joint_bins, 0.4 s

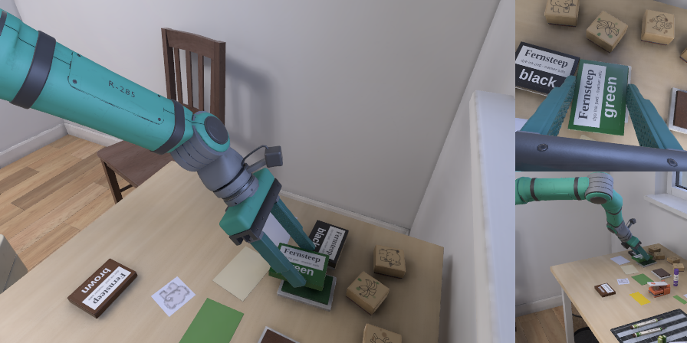R joints 85 96 -130 102 33 -37 -85, 562 -494 800, 50 -38 -78, -60 -80 0, 67. Camera 384 -813 1261, 24 77 -59, 95 -30 -1

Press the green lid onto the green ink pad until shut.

124 124 125 112 132 137 123 108
